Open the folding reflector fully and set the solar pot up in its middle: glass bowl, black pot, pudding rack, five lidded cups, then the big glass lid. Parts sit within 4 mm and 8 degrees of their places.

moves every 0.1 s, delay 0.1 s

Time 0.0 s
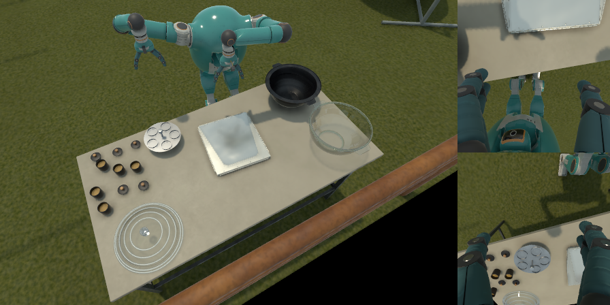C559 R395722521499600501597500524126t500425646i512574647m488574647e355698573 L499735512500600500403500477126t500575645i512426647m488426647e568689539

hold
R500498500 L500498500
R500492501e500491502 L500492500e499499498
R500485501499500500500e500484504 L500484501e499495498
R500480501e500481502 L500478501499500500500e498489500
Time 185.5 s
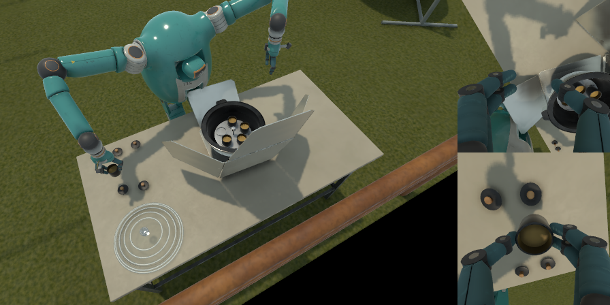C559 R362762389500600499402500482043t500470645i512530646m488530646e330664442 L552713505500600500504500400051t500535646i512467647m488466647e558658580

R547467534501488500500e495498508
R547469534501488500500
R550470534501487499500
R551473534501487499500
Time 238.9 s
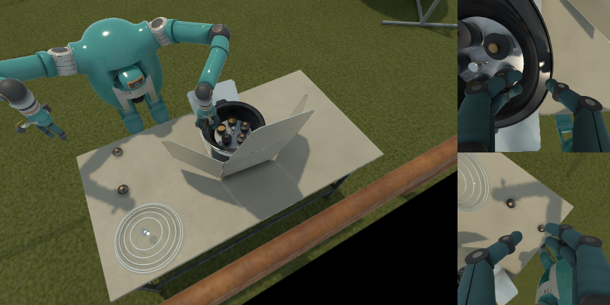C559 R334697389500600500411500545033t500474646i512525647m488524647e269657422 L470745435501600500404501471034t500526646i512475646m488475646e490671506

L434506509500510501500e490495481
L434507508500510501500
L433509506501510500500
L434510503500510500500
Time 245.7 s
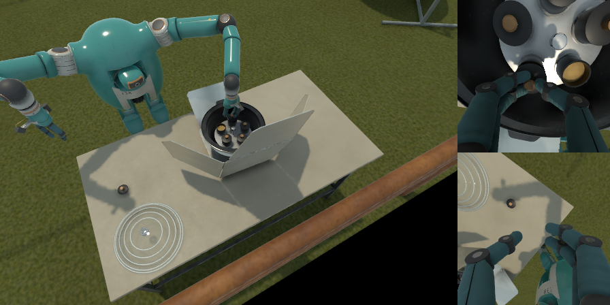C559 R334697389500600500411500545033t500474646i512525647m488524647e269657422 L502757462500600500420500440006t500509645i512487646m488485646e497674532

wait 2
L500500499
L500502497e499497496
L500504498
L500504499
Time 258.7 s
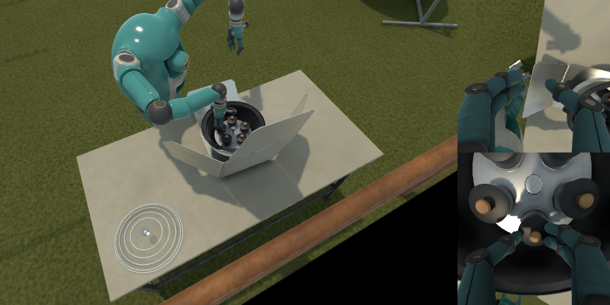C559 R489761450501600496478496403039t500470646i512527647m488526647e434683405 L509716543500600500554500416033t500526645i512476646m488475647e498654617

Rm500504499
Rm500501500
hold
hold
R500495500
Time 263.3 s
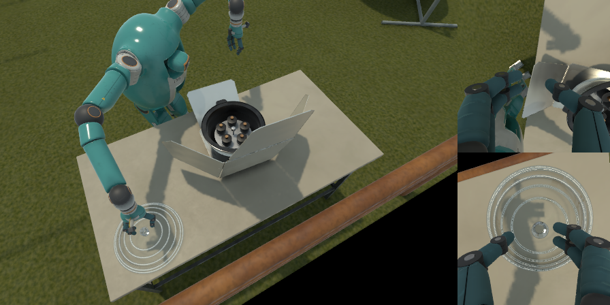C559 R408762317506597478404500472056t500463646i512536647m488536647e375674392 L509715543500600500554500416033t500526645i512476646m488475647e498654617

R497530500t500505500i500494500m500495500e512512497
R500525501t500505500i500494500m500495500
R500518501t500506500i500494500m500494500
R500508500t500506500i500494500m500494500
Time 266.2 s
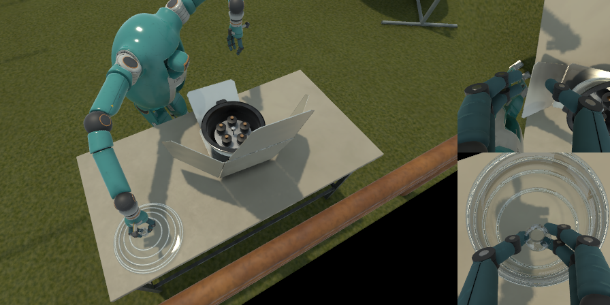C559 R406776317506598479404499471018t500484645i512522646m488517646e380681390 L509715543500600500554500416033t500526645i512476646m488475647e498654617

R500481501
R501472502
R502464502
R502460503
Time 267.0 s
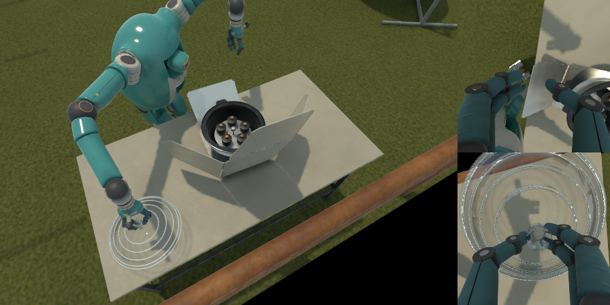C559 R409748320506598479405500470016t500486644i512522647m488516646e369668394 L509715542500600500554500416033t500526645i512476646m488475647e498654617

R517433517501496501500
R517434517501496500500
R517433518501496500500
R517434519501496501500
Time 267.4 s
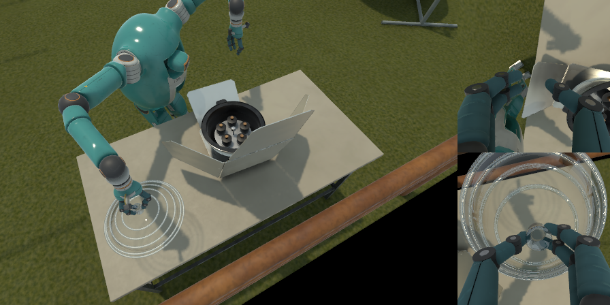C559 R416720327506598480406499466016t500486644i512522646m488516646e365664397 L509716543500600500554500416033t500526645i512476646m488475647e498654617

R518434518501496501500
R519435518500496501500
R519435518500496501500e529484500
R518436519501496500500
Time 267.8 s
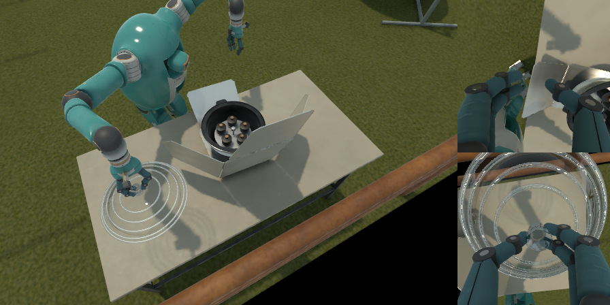C559 R423693334506598482408498461016t500486644i512522646m488516646e371661396 L509716543500600500554500416033t500526645i512476646m488475647e498654617

R517445521501496500500
R517459522501495501500
R517467522501494502500e520480508
R522474532501492502500e509478510
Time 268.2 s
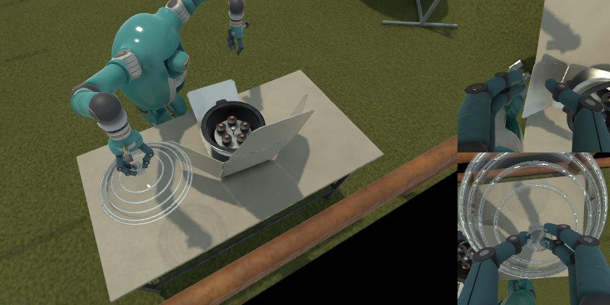C559 R430671342506599485410499456016t500486644i512522646m488516646e383653397 L509716543500600500554500416033t500526645i512476646m488475647e498654617

R527484548502490502500e499482509
R532492558503489502500e498488507
R535496559503489502500e507492504
R538495558503491502500e513491506
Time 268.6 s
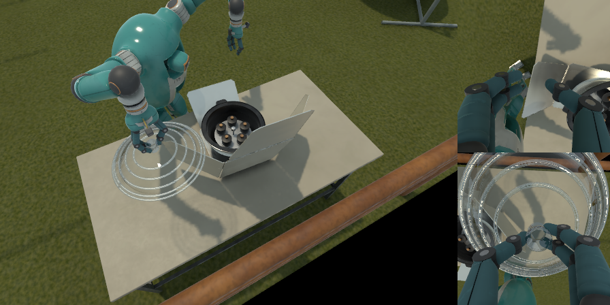C559 R441665360505599488417497444015t500486644i512521646m488516646e384646400 L509716543500600500554500416033t500526645i512476646m488475647e498654617

R540496556503492502500e520488508
R540496555502493501500
R541495556502493500500
R540501555503493501500
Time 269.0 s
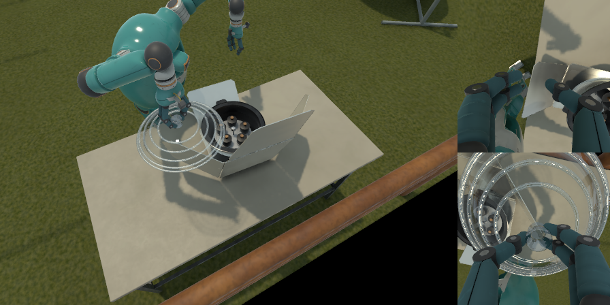C559 R459664384503600492425497434015t500486644i512521646m488516646e392642403 L509716543500600500554500416033t500526645i512476646m488475647e498654617

R540509553503492501500
R538520548502491502500e528496510
R535530543503491502500e527500508
R531536538503491502500e527505506
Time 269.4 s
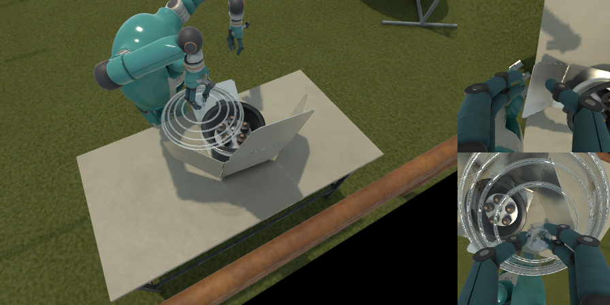C559 R478672409501600496435498424015t500486644i512521646m488516646e408639408 L509715543500600500554500416033t500526645i512476646m488475647e498654617

R528537533503492501500e525507505
R519530522502494501500e517507502
R509518511e507505500
R502509503e501503499
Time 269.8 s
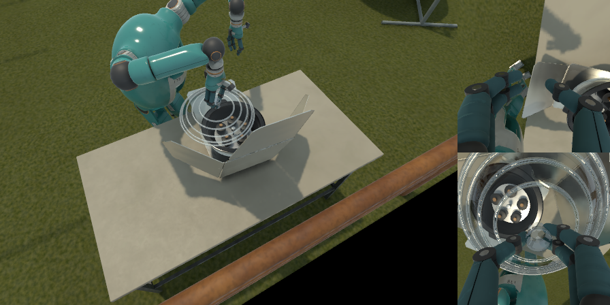C559 R488686421499600499443499418014t500486644i512520646m488516646e416642409 L509716543500600500554500416033t500526645i512476646m488475647e498654617

Re500502499
hold
hold
hold
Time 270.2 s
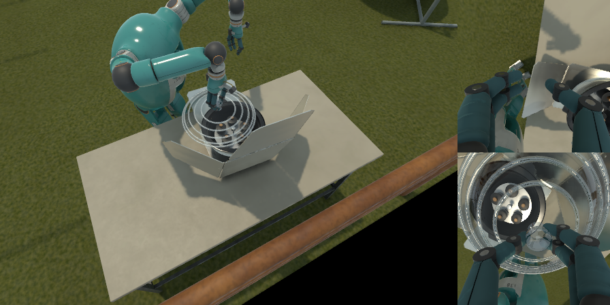C559 R489690421500600500443500418014t500487644i512520645m488516646e416643408 L509716543500600500554500416033t500526645i512476646m488475647e498654617

hold
R499497500
hold
hold
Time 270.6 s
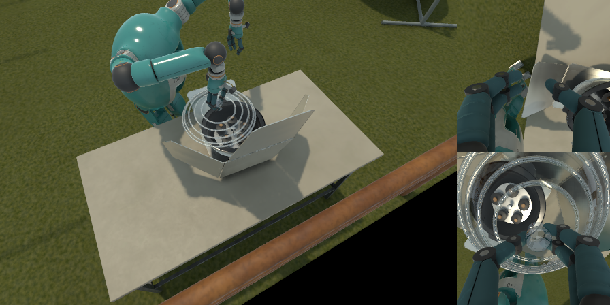C559 R489690421500600500443500418014t500487644i512520645m488516646e416643408 L509716543500600500554500416033t500526645i512476646m488475647e498654617

R499497501
hold
hold
B498500502
Rt500517492m500481492 B491503512
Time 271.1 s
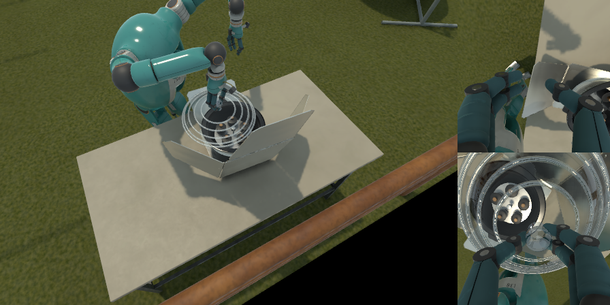C559 R489690421500600500443500418014t500487644i512520645m488516646e416643408 L509716543500600500554500416033t500526645i512476646m488475647e498654617

B478507530
B467510545
Ri500487495 B463511550
B467510544
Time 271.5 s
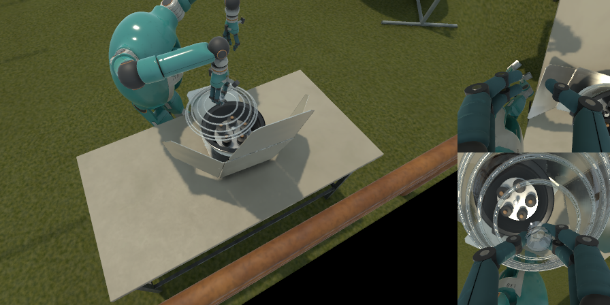C559 R491690433499600500450500413013t500487644i512518645m488516646e419643415 L501716556500600501560501420033t500526645i512476646m488475647e484654630

B478506529
hold
hold
hold
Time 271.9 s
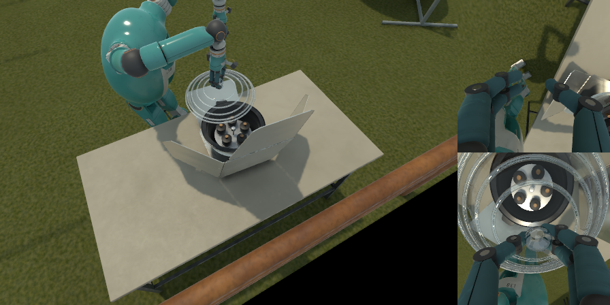C559 R490689450500600499459499409012t500487643i512517645m488515646e421643424 L488715573500600500567500426033t500526645i512476646m488475647e465654644

hold
hold
hold
R500497500
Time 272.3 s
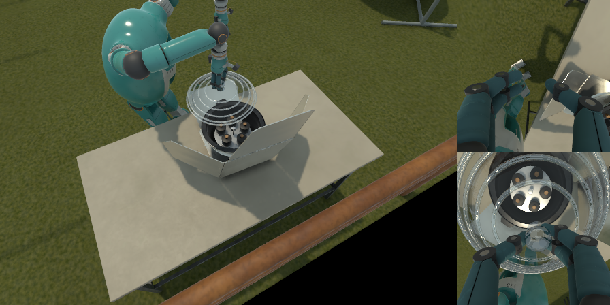C559 R491690449500600500458500409012t500487643i512517645m488515646e421643424 L490715572500600500567500426033t500526645i512476646m488475647e467654643

hold
hold
hold
R500501502
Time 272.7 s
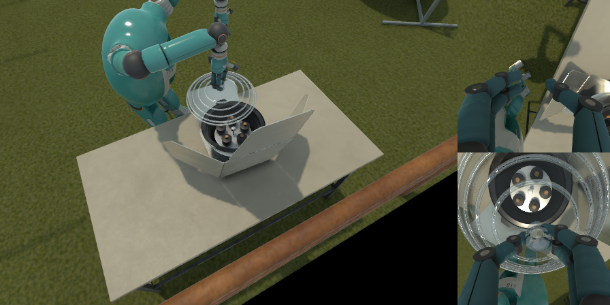C559 R491690448499600500458500409012t500487643i512517645m488515646e421643424 L490716572500600500567500426033t500526645i512476646m488475647e466654643

R503509502
R510520500
R518530498
R525539496
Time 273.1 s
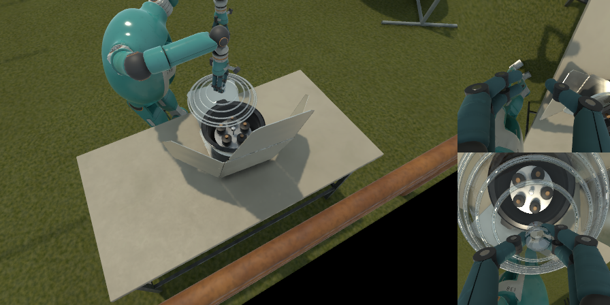C559 R494697449499600500458499409012t500487643i512517645m488515646e425646424 L490716572500600500567500426033t500526645i512476646m488475647e466654643

R527543495500500499500
R522541496
R515535497e513515503
R508525498e508509502
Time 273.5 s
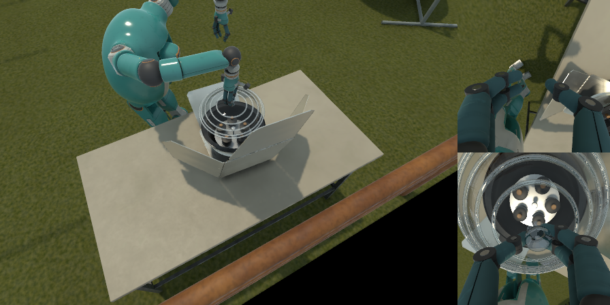C559 R504715447500600500458500409012t500487643i512517645m488515646e432653425 L490716572500600500567500426033t500526645i512476646m488475647e466654643

R502514500e503505500
R499504501e500501500
Re499499500
hold
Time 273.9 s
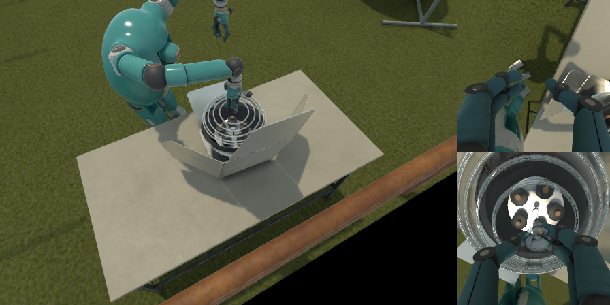C559 R506724446500600500458500409012t500487643i512518645m488515646e434657425 L490715572500600500567500426033t500526645i512476646m488475647e466654643

hold
R500501500498500501500
R499505500495500501500
R498509501494500501500
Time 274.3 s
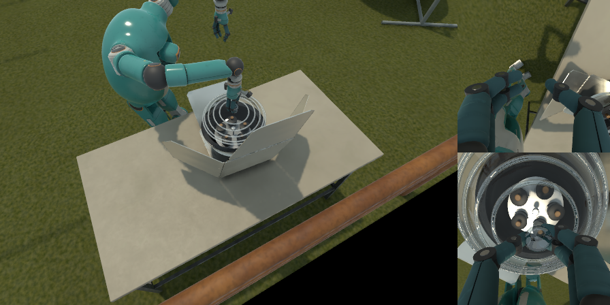C559 R506725446499600498458497409011t500487643i512517645m488514645e435657426 L490716572500600500567500426033t500526645i512476646m488475647e466654643

R499509501495500501500
R499513501
R499516500
R500510500
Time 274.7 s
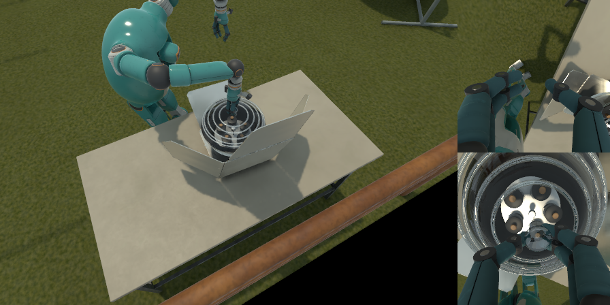C559 R505730446498600492458492410011t500487643i512517645m488514645e437659427 L490716572500600500567500426033t500526645i512476646m488475647e466654643

R500499501t500518493i500488496m500481492
hold
hold
R499506500500500501500t500513495i500490497m500485494
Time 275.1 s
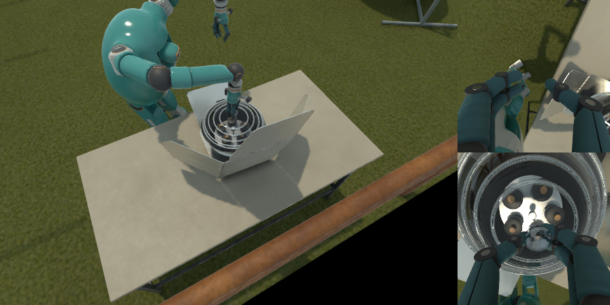C559 R505734446498600492458492409010t500488644i512517645m488514645e437660427 L490715572500600500567500426033t500526645i512476646m488475647e466654643

R499511499t500504498i500497499m500495498e503502502
R500509500t500499500i500501500m500501500
R500501500t500498499i500502499m500503500
R499500500t500497499i500503499m500504500
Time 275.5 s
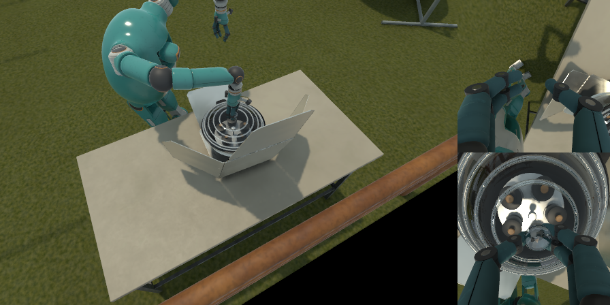C559 R505738446497600492458492409012t500487645i512518646m488514645e438661427 L490716572500600500567500426033t500526645i512476646m488475647e466654643

Rt500496499i500503499m500504500
R500498500t500484501i500513501m500515501
R500497500t500480502i500521501m500518501
R500495500i500518501
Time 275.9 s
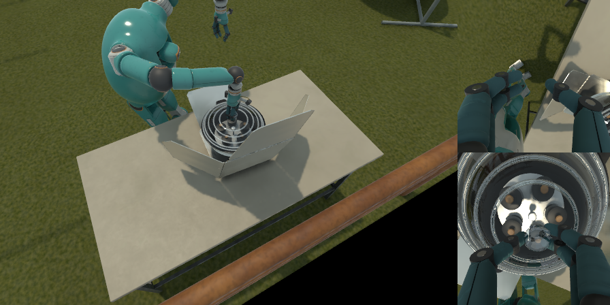C559 R505737446497600492458492409024t500481644i512524646m488520646e438661427 L490716572500600500567500426033t500526645i512476646m488475647e466654643

R499493500i500507500m500508500
R499489500i500498500
R498484499
R490475495
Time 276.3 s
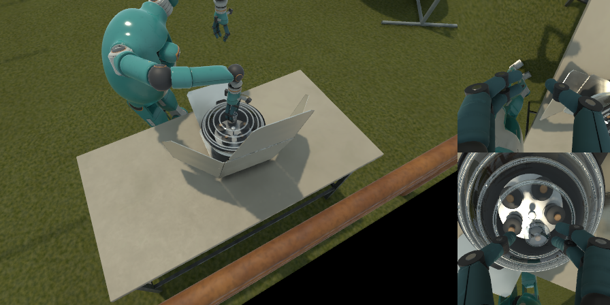C559 R505734446497600492458492409055t500465646i512538647m488534646e437660427 L490716572500600500567500426033t500526645i512476646m488475647e466654643

R479467491i500498500
R466465487
R457467483
R454469481
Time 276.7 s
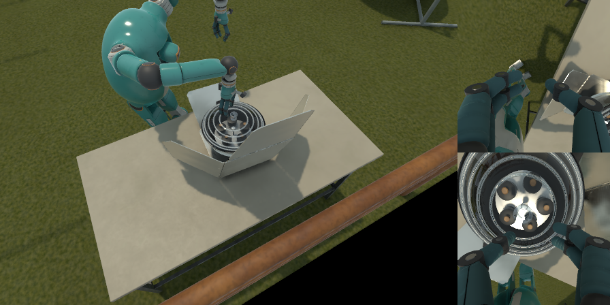C559 R494720442497600492458492409053t500464646i512535647m488535646e423652419 L490716572500600500567500426033t500526645i512476646m488475647e466654643

R455470481e455490480 L500500500
R458473482e459493485
R463476484e464497488
R474482489499500501500
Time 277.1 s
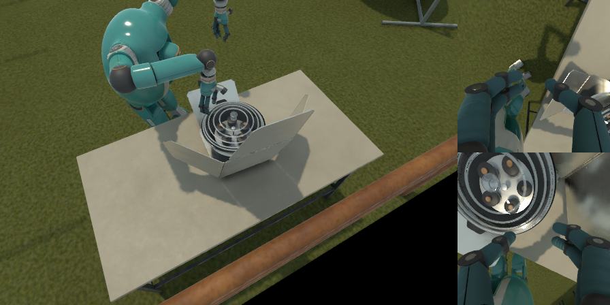C559 R477709435498600492458492409053t500464646i512535647m488535646e408650413 L490716572500600500567500426033t500526645i512476646m488475647e466654643

R484490494
R493494497
hold
hold
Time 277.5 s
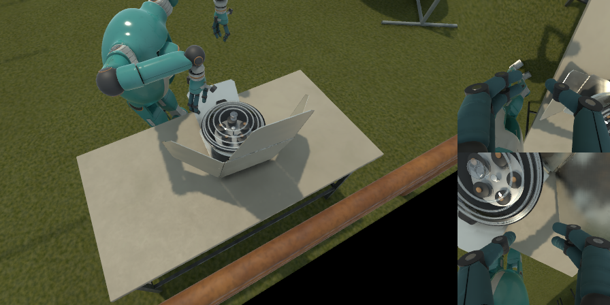C559 R468703431497600492458491410053t500464646i512535647m488535646e400649410 L490716572500600500567500426033t500526645i512476646m488475647e466654643

hold
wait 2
R502500501
hold
hold
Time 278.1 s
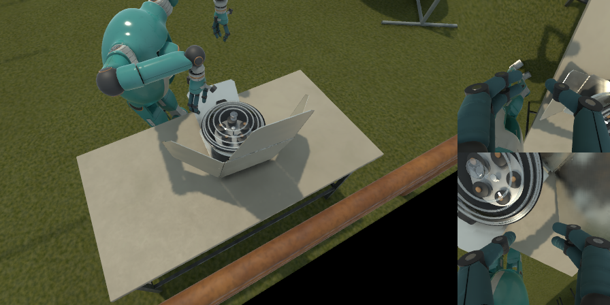C559 R469703431497600491458491410053t500464646i512535647m488535646e400649411 L490716572500600500567500426033t500526645i512476646m488475647e466654643

hold
hold
hold
hold
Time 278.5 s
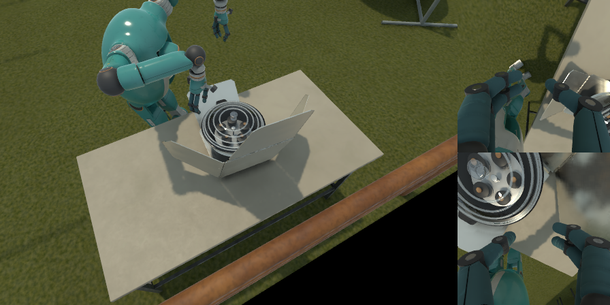C559 R469703432497600492458491410053t500464646i512535647m488535646e401649411 L490716572500600500567500426033t500526645i512476646m488475647e466654643

hold
hold
hold
hold
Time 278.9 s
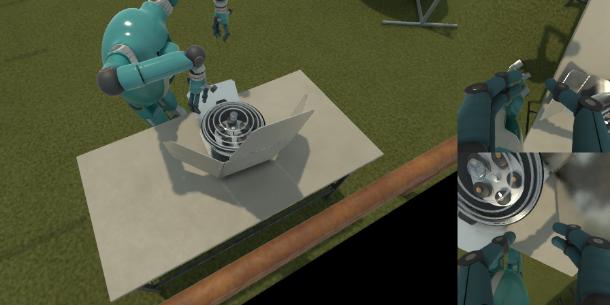C559 R469703432497600491458491410053t500464646i512535647m488535646e401649411 L490716572500600500567500426033t500526645i512476646m488475647e466654643

done
